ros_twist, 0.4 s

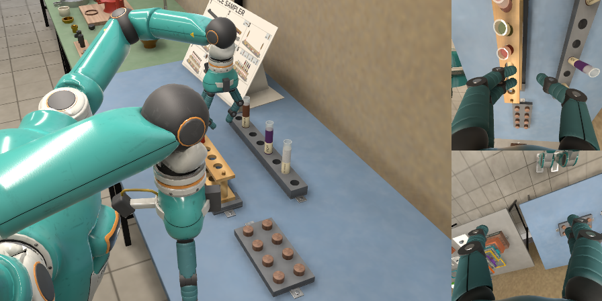R 327 -293 344, 0 0 -100, 0 100 0, 126, tips 0 -75 146, 12 74 147, -12 74 147. L 430 337 176, -3 0 -100, 96 29 -3, 32, tips 0 25 145, 12 -24 147, -12 -24 147. Base. Camera 336 -743 856, 8 81 -58, 99 -11 -1

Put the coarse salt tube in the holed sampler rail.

right_twist: {linear: {x: 0.000, y: 0.000, z: 0.000}, angular: {x: 0.00, y: 0.00, z: 0.00}}
right_gripper: {position: 0.126}
right_thumb: {thumb_x: 0.000, thumb_y: 0.000, thumb_z: 0.000}
right_index: {index_x: 0.000, index_y: 0.000, index_z: 0.000}
right_middle: {middle_x: 0.000, middle_y: 0.000, middle_z: 0.000}
left_twist: {linear: {x: 0.231, y: -0.071, z: -0.014}, angular: {x: -0.02, y: -0.04, z: 0.00}}
left_gripper: {position: 0.033}
left_thumb: {thumb_x: 0.000, thumb_y: 0.000, thumb_z: 0.000}
left_index: {index_x: 0.000, index_y: 0.000, index_z: 0.000}
left_middle: {middle_x: 0.000, middle_y: 0.000, middle_z: 0.000}
cmd_vel: {linear: {x: 0.000, y: 0.000}, angular: {z: 0.000}}
